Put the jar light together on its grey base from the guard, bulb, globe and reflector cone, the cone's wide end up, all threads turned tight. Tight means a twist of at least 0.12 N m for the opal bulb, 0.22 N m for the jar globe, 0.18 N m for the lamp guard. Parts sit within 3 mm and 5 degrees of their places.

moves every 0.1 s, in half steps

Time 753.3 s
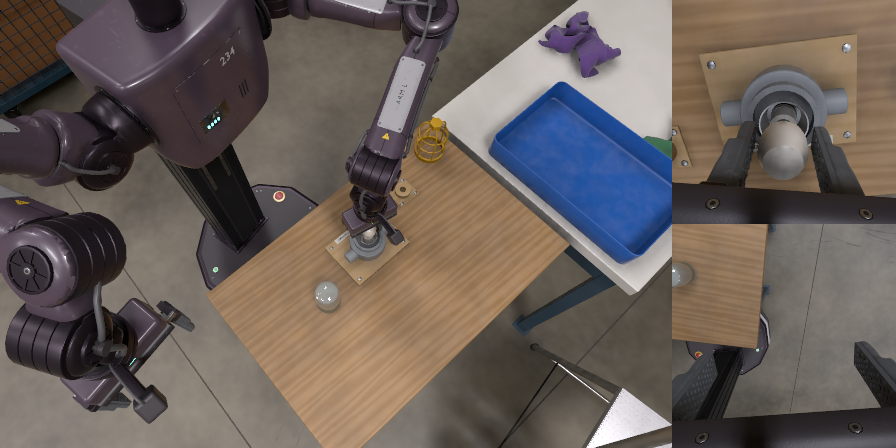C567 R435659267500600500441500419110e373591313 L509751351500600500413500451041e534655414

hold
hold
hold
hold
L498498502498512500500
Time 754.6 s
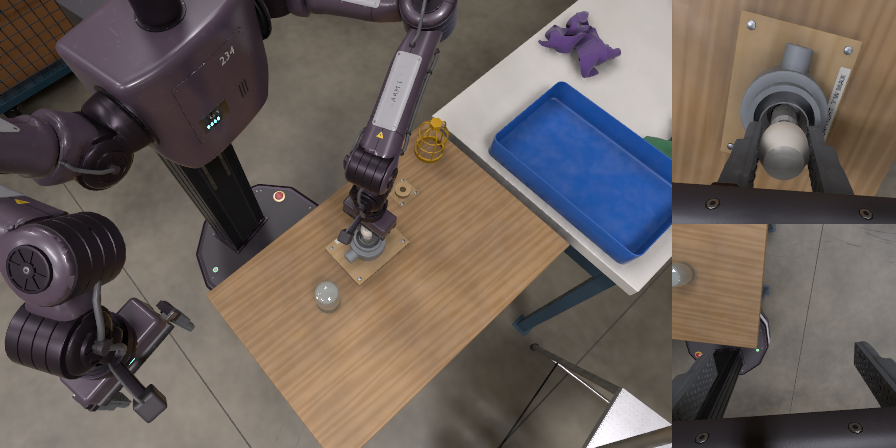C567 R435659267500600500441500419110e373591313 L509751351500600500429500571034e533647412

L500500502500602500500
L500500502500602500500
L500500502500600500500e489472486
L500500502500600500500
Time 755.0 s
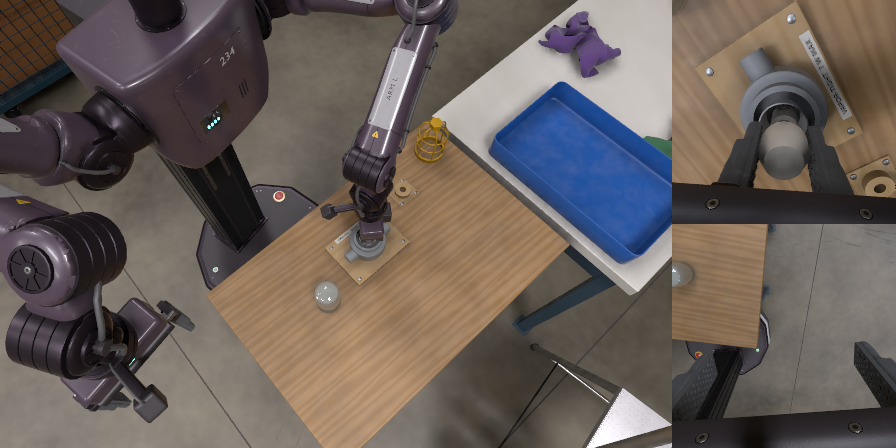C567 R435659267500600500441500419110e374591313 L509751351500600500499500600034e531640409

L500500502500600500500
L500500502500602500500e484472481
L500500502500602500500
L500500502500600498500e492490489
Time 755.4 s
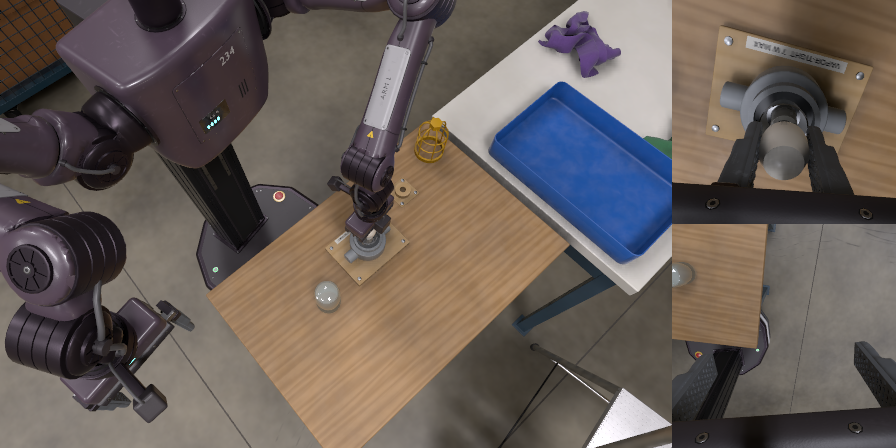C567 R435659267500600500441500419110e374591313 L509751351500600500570500572034e528634406

L500500502500600498500e500502498
L500500500500600500500e499504496
L500500500500600500500e497498495
L500498500500602500500e500500498
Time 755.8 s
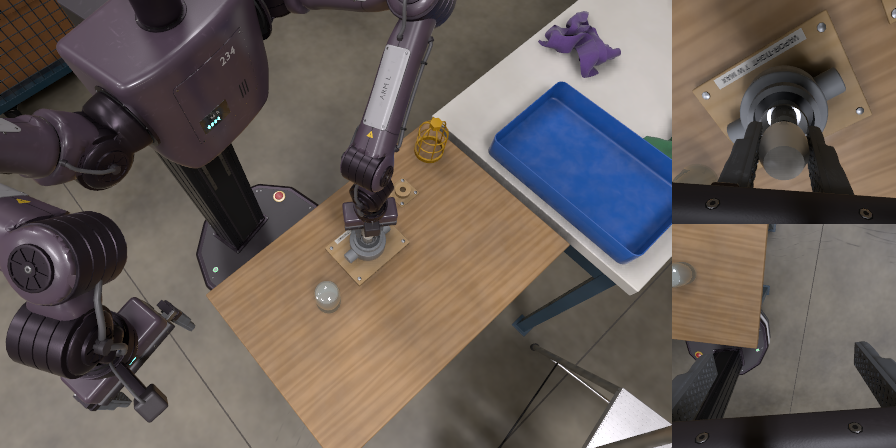C567 R435659268500600500441500419110e374591313 L510751351500600500600500503034e527633406

L500500500500602500500e502506500
L500500500500600500500e500500498
L500500500500600500500e499504496
L498500500500600500500e502504500
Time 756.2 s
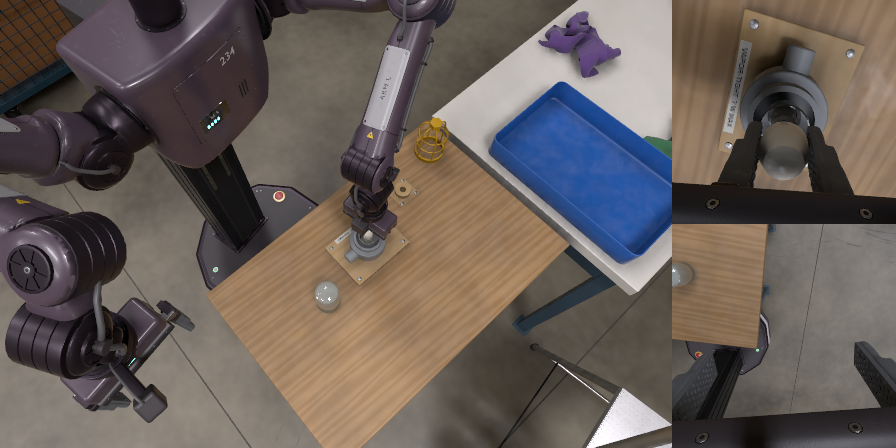C567 R435659267500600500441500419110e373591313 L510751351500600500579500439034e527634406

L498500500498600500500e500502500
L498500500498602500500e497498496
L498500500500602500500e497498495
L498500500500600500500
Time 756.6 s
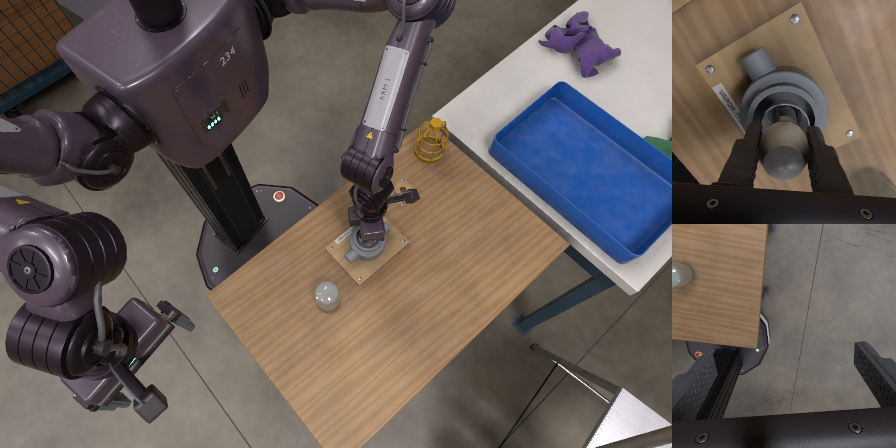C567 R435659267500600500441500419110e373591313 L510751351500600500514500401034e527633405

L498500500500600500500
L498498502500578500500
L498498502500536500500
L498498502500510500500
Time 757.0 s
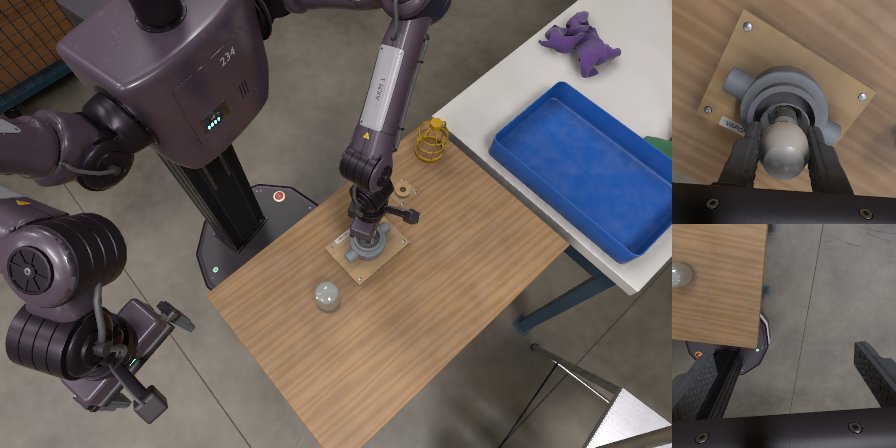C567 R435659267500600500441500419110e373591313 L510751351500600500461500408034e524629403

hold
hold
L498498502500498500510
hold
hold
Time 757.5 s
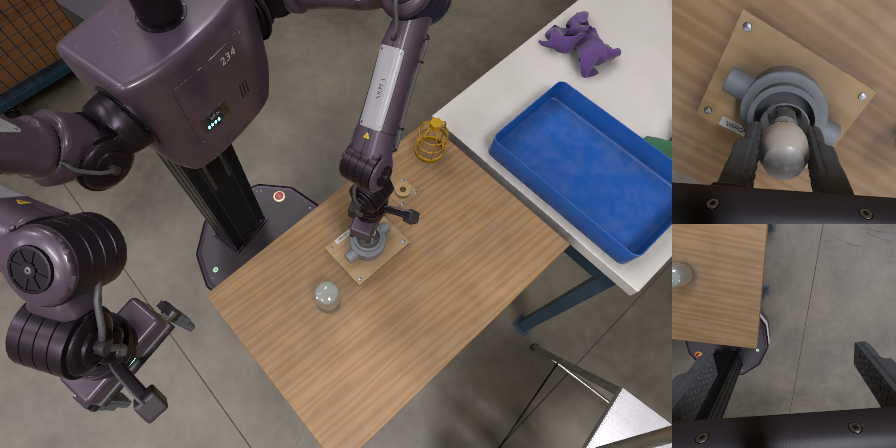C567 R435659267500600500441500419110e373591313 L510751351500600500461500408034e524629403

hold
hold
hold
hold
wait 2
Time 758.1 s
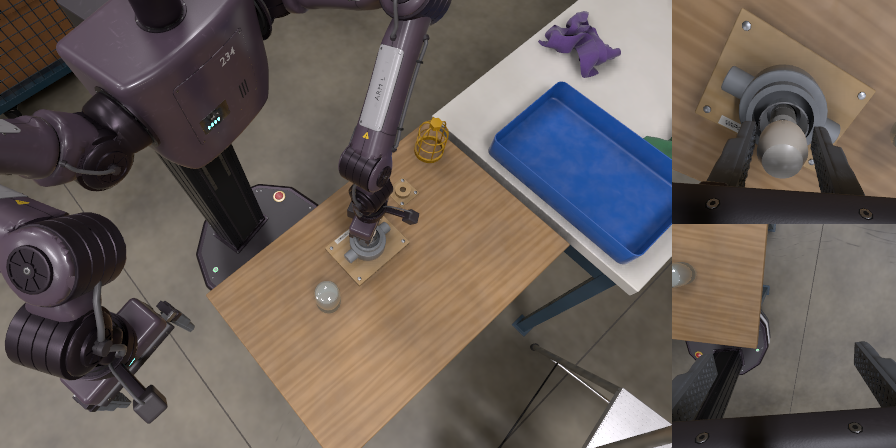C567 R435659267500600500441500419110e373591313 L509751351500600500461500408044e524629403

hold
L501500504500488500500
L500500502500466500500
L500500502498442500500
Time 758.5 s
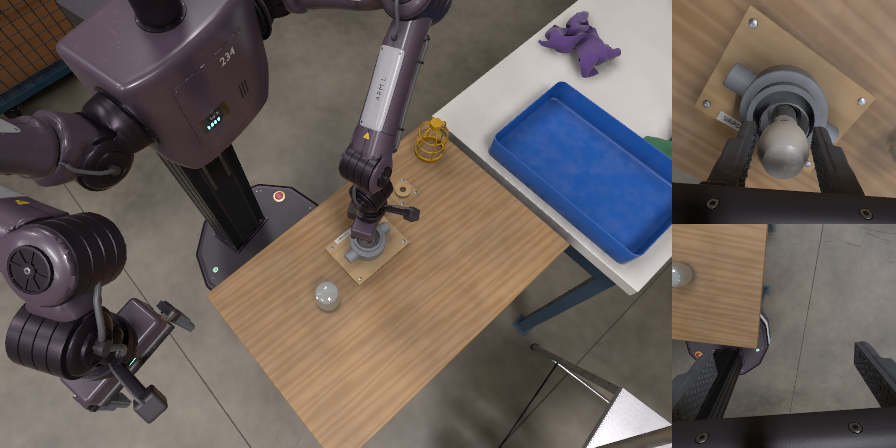C567 R435659267500600500441500419110e373591313 L510751351500600501472501404044e525630404

L498498502498422500500
L499498504500412500500
L500498502500410500500
L498500502500408500500
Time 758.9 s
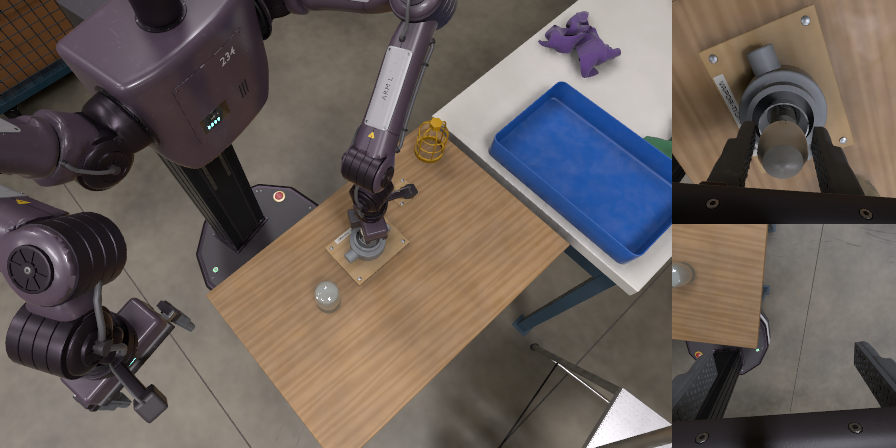C567 R435659267500600500441500419110e373591313 L510751351500600500535500406044e529636407

L498500502500408500500
L501498504500408500500
L501498504500410500500
L498500502500430500500
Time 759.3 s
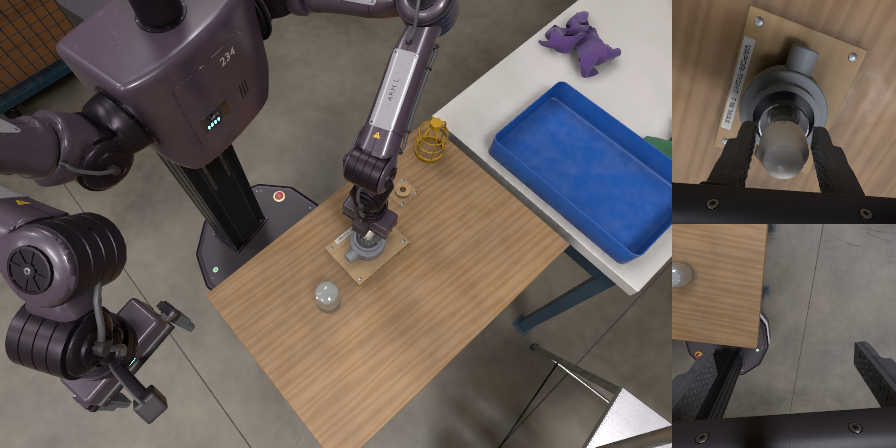C567 R435659267500600500441500419110e373591313 L510751351500600500583500444044e531642410

L498500502500466500500
hold
hold
L498498502500502500483
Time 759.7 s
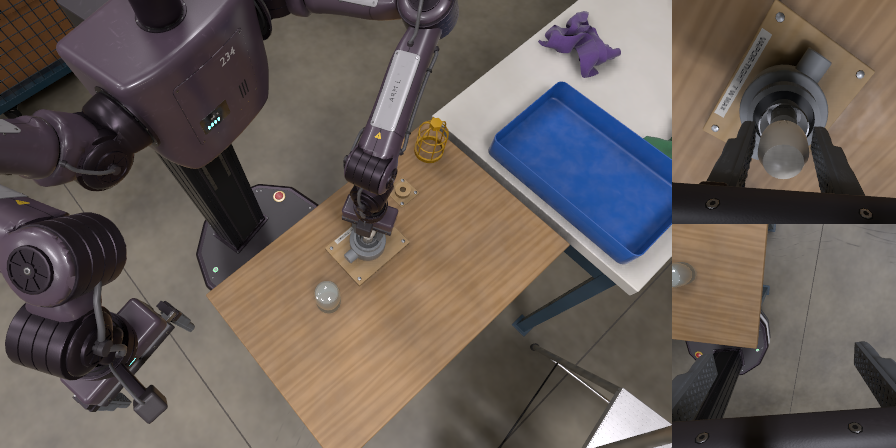C567 R435659267500600500441500419110e373591313 L510751351500600500594500465044e532643410

hold
hold
hold
hold
hold
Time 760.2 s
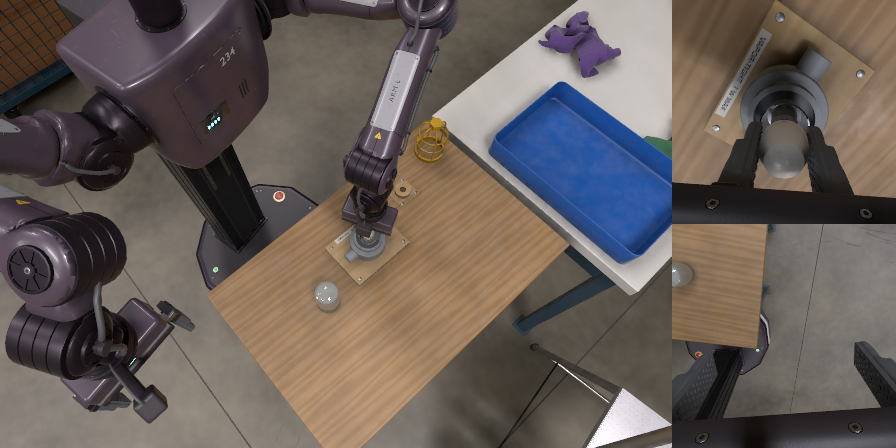C567 R435659267500600500441500419110e373591313 L509751351500600500594500465034e532643410

L500500502500504500492
L500500502500522500500
L500500502498548498500
L500500502498576498500e489476486
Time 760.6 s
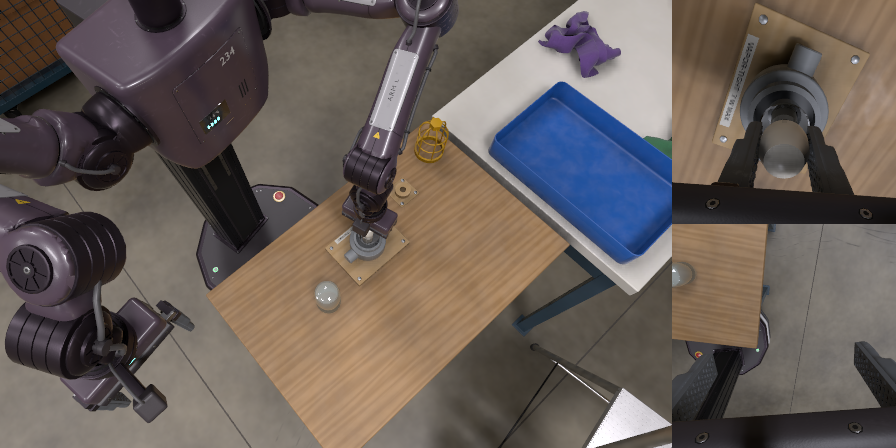C567 R435659267500600500441500419110e373591313 L509751351500600500581500442033e531642410

L500500502500596500500
L500500502500604500500
L500500502500602498500
L500500502500582500500
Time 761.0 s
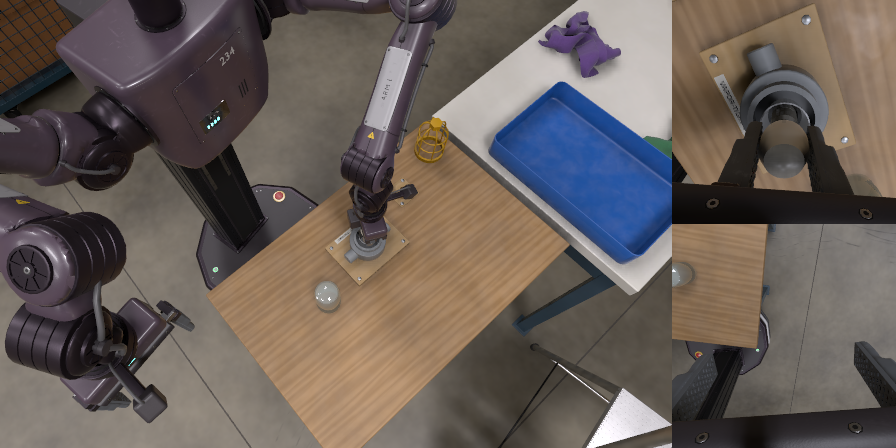C567 R435659267500600500441500419110e374591313 L509751351500600500519500402033e528635407

L500500502500560500500
L500500502498552500500
L500500502500548500500
L500500502500532500500
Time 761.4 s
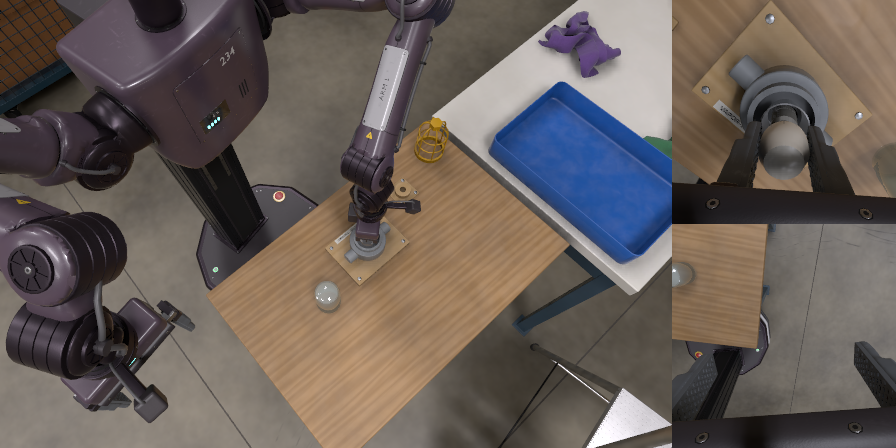C567 R435659267500600500441500419110e374591313 L510751351500600500487500401034e527632405

hold
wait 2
L498498502500502500540
L498498502500502500540
L498498502500502500540
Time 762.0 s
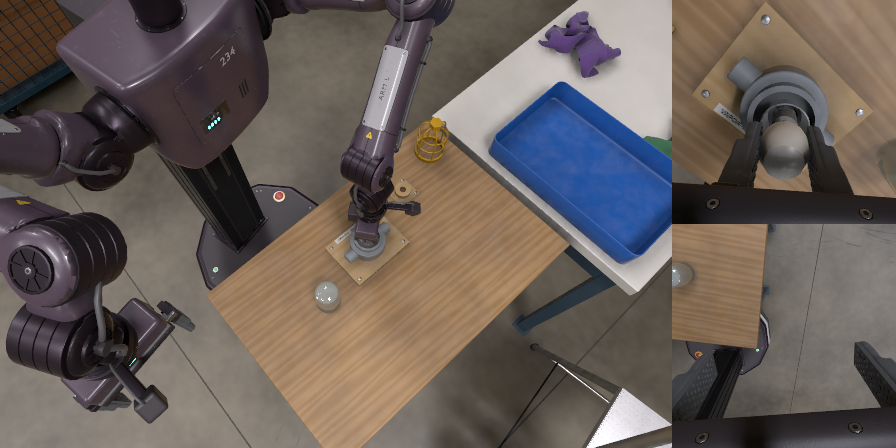C567 R436659267500600500441500419110e373591313 L510751351500600500482500402037e526632405

L498498502500502500540
L498500502500502500540
L500500502500502500527
hold
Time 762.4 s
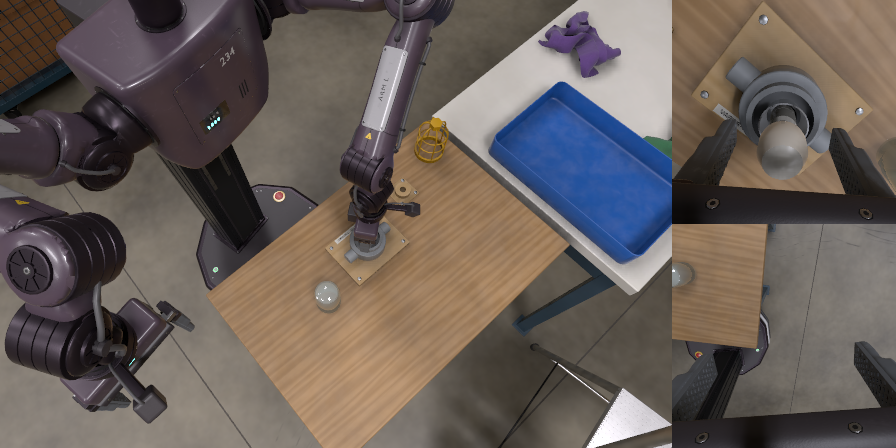C567 R435659267500600500441500419110e373591313 L510751351500600500480500402077e526632405

hold
hold
hold
L498494502
L498488502
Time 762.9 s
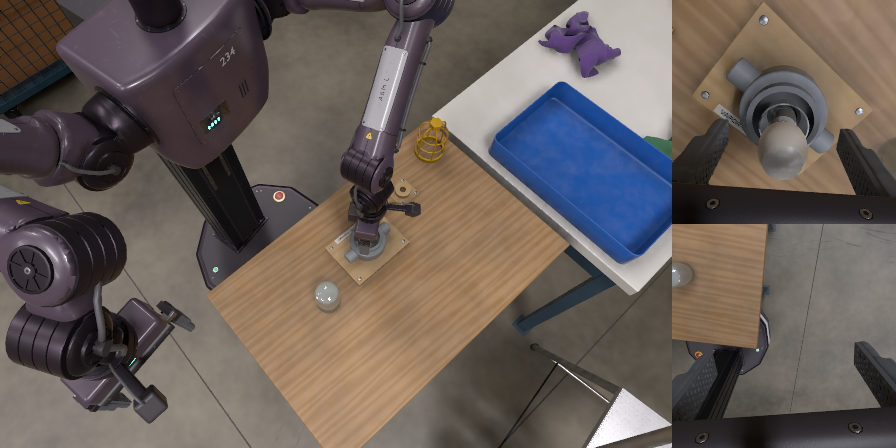C567 R435659267500600500441500419110e373591313 L510751351500600500480500402086e526632405

L499480504500488500500
L499472504500466500500
L501462504500440500500
L500452502500414500500e509492523
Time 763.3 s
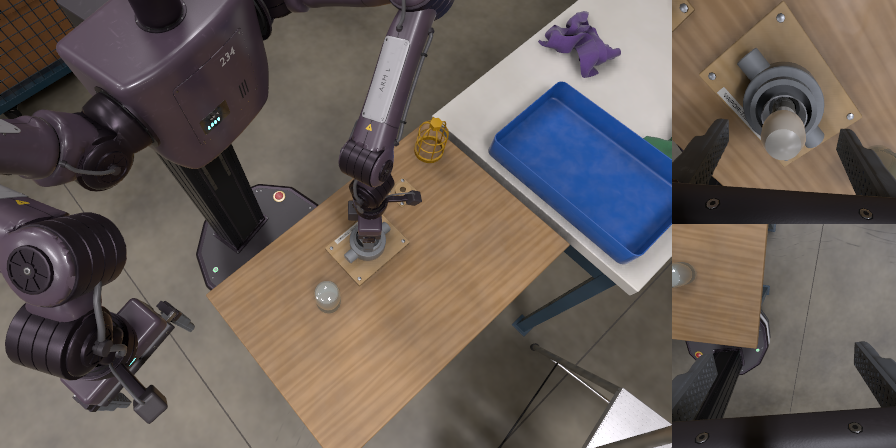C567 R435659267500600500441500419110e373591313 L510745351500600500506500400086e527630408

L498448500500400500500e506492521
L495446497500396500500
L490446492500396500500
L486450482500396500500
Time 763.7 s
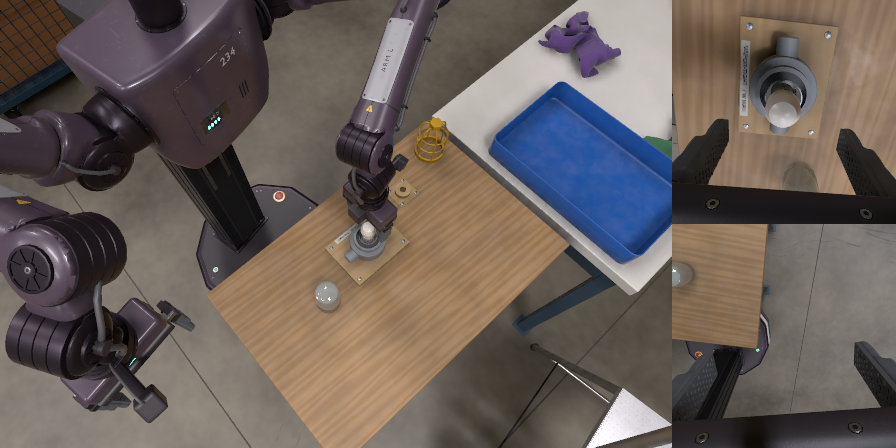C567 R435659267500600500441500419110e373591313 L509733349500600500575500433086e529629413

L480460474500394500500
L474470465500394500500
L471482459500396500500e485514458
L471494457500396500500e476500452
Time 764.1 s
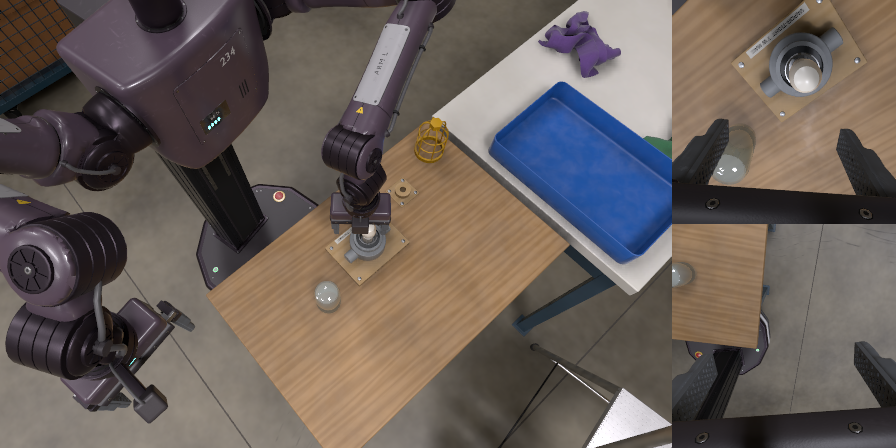C567 R435659267500600500441500419110e374591313 L504726341500600500600500508086e527631407

L469502458500396500500e476506452
L469508458500396500500e471508449
L469512460500396500500e473518450
L471516459500396500500e472518453
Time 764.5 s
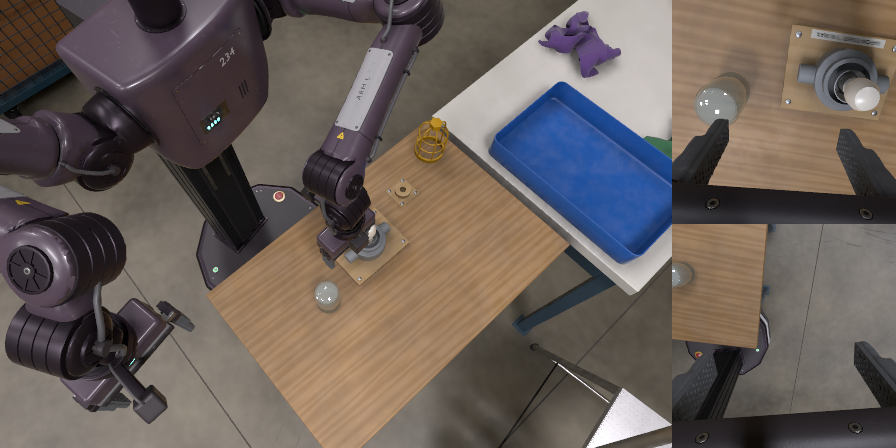C567 R435659267500600500441500419110e373591313 L497728331500600500564500577086e522633396

L471522461500394500500e470524453
L472524463500396498500e471528457
L474524463498396498500e469528458
L476528464498396500500e474534465
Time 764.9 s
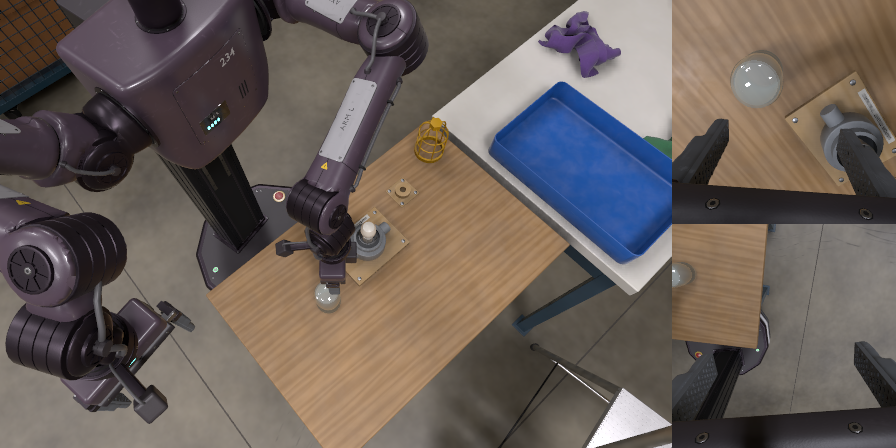C567 R435659267500600500441500419110e373591313 L491734322500600500489500599086e515638387

L478528472498396500500e475540467
L481526479500394500500e476532472
L487524484500398500500e481530479
L492522489500406500500e487520486
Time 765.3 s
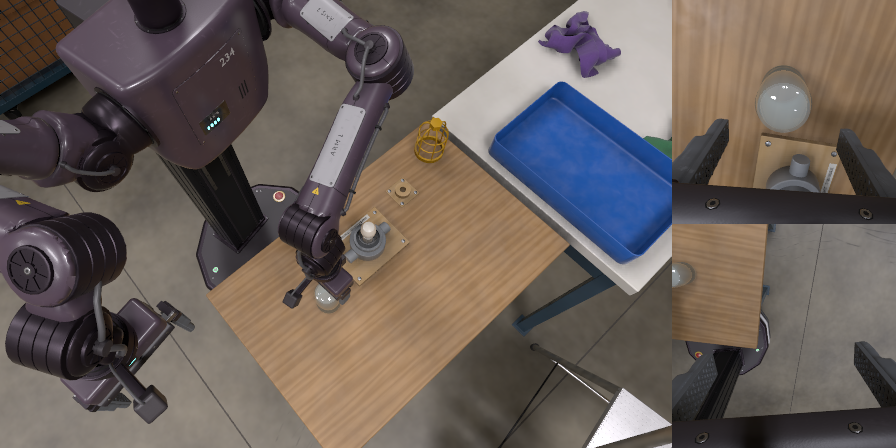C567 R435659267500600500441500419110e373591313 L487739316500600500427500568086e511646381

L495516497498422500500e490516490
L498510500498446500500e497512496
L501506504500468500500e497510496
L501502504500486500500
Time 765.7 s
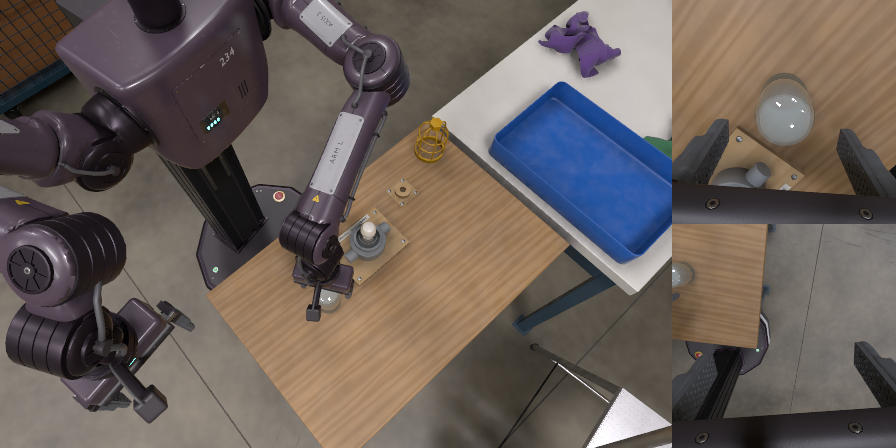C567 R435659267500600500441500419110e373591313 L487743315500600500402500521086e510648381

L498498502
hold
hold
hold
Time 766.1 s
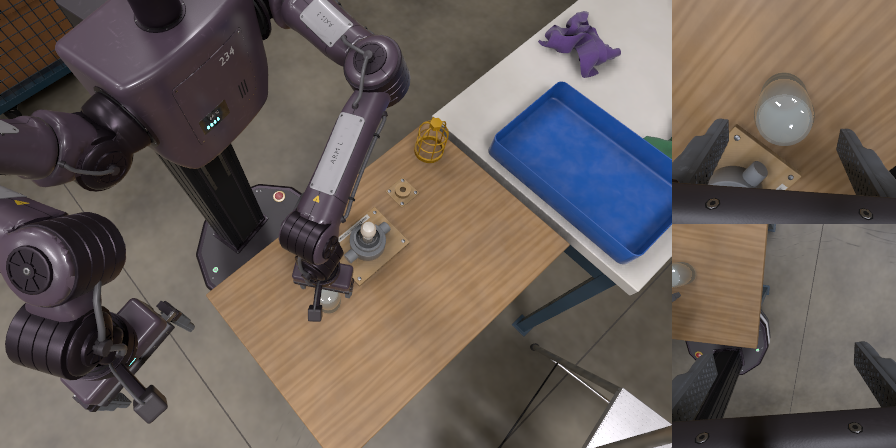C567 R435659267500600500441500419110e373591313 L486743315500600500402500520086e510648381

L500510502
L498526502
L498540502
L499550504
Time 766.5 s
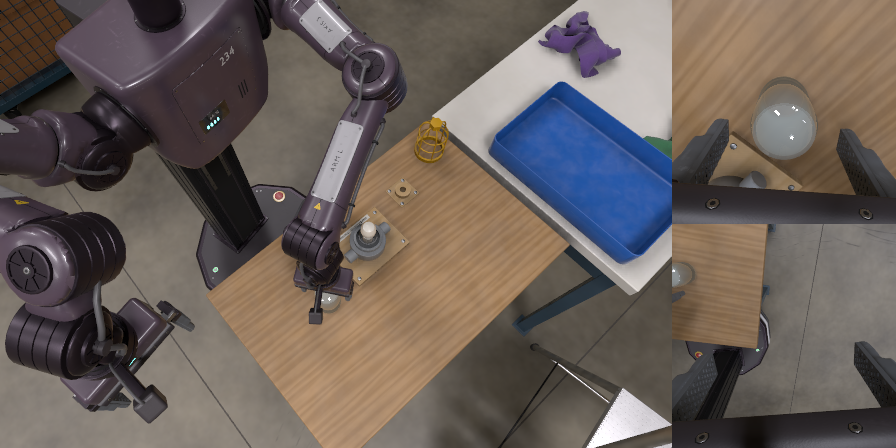C567 R435659267500600500441500419110e373591313 L486750315500600500402500520086e510652380

L498550502
L498546502
L501536504
L501528504
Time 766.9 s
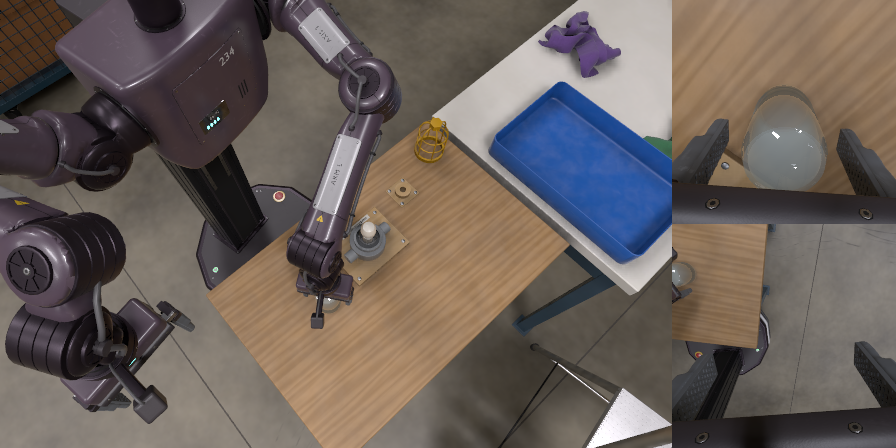C567 R435659267500600500441500419110e373591313 L486759315500600500402500520086e508658379

L499518504
L498510502
hold
hold
hold
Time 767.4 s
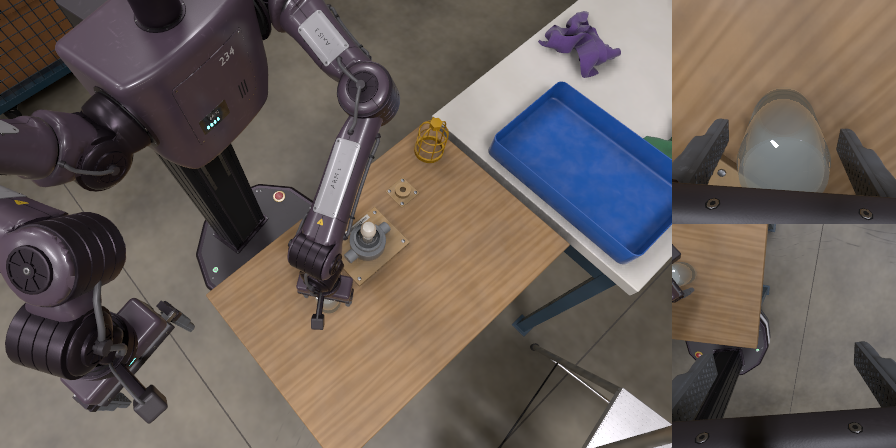C567 R435659267500600500441500419110e373591313 L486762315500600500402500520086e507660378

L501498504500500498467
hold
hold
hold
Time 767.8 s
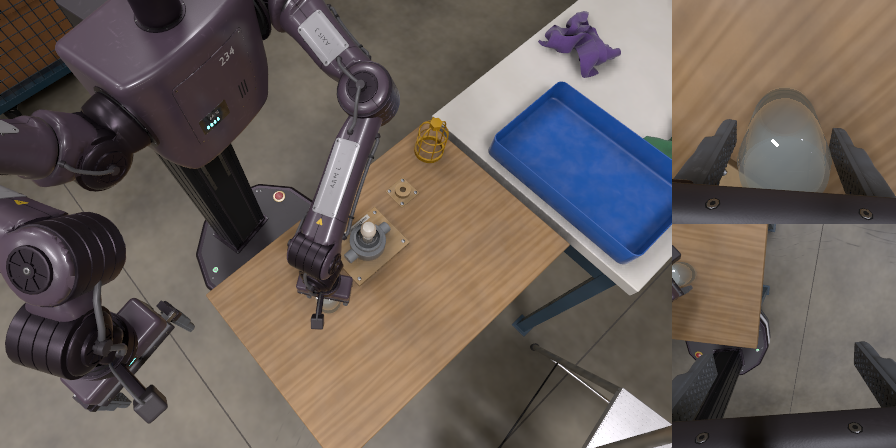C567 R435659267500600500441500419110e373591313 L486762315500600500402500520073e507660378

hold
hold
hold
L498498502500500500494
L498492502
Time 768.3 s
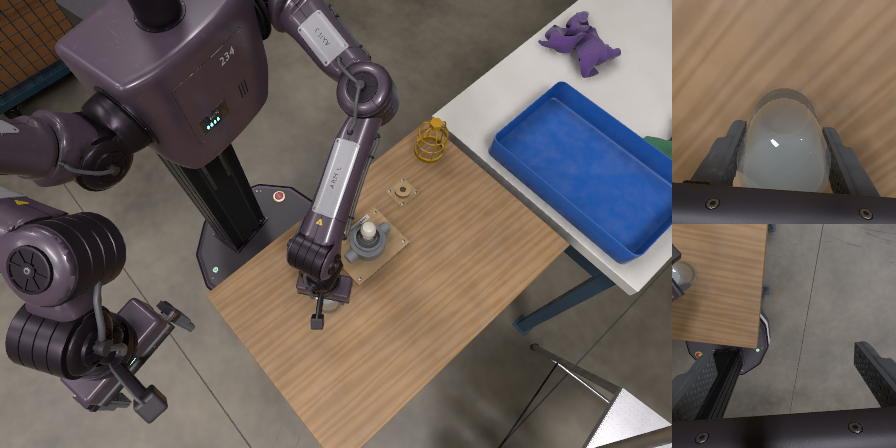C567 R435659267500600500441500419110e373591313 L486762315500600500402500520058e507660378

L498478502
L501458506500496500500
L504438509500490500500
L510424516500480500500e524456515
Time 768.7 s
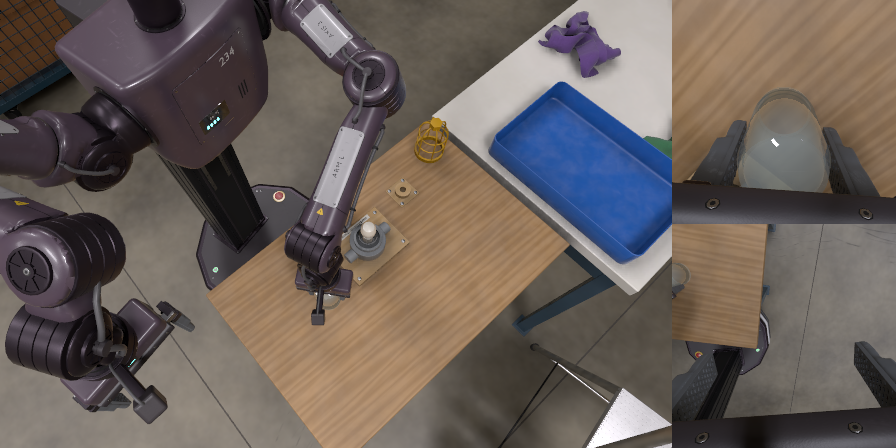C567 R435659267500600500441500419110e373591313 L487751316501600500401501514058e510655380

L516416529500472502500e525438523
L525414542500468502500e532426536
L533422552500466500500e534430546
L538432564500466500500e534432556
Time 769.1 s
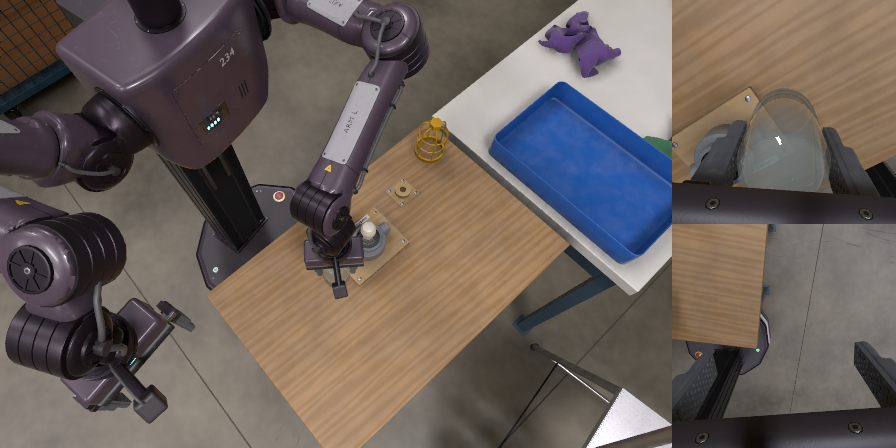C567 R435659267500600500441500419110e373591313 L493734325500600499401500489058e517640389

L543440569500466502500e538448564
L546450572502466502500e539466567
L546460572502466500500e531464569
L543472569500466500500e524468566
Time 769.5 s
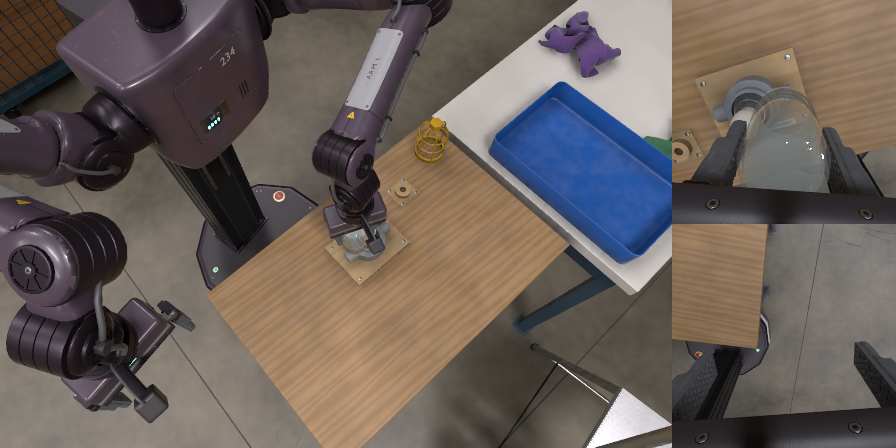C567 R436659267500600500441500419110e373591313 L503723340500600500407500464058e525630405

L537482562500466500500
L531494551500468500500
L524506538500470500500
L516512525502474500500
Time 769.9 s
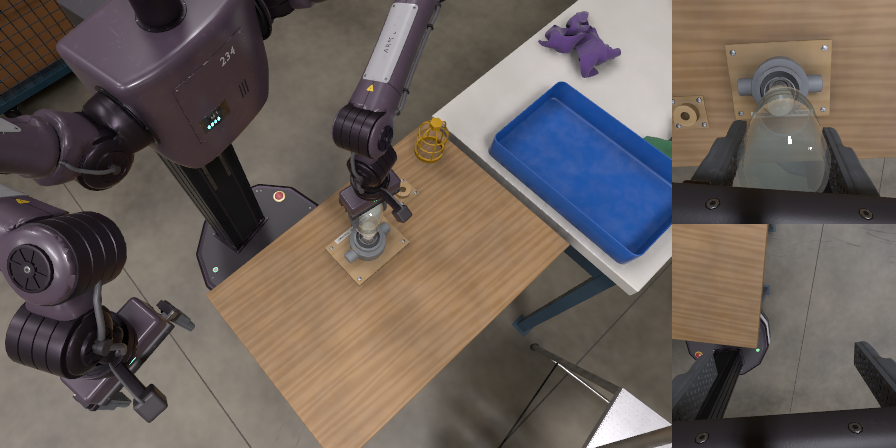C567 R435659267500600500441500419110e373591313 L509723350500600500418500442058e530629416

L507512513502482500500
L501508504500490500500
hold
L498500502
hold
